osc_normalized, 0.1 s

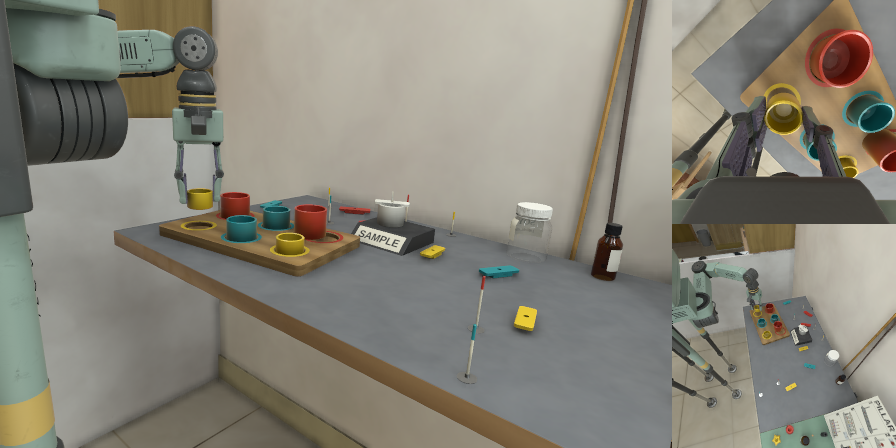R 525 121 83, 0 0 -100, 77 -64 0, 44. Base. Camera -43 -545 273, 81 52 -27, 55 -83 6

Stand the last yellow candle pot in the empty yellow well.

[-0.007, -0.001, -0.039, 0.000, 0.000, 0.000, 0.38, 0.000, 0.000, 0.000]
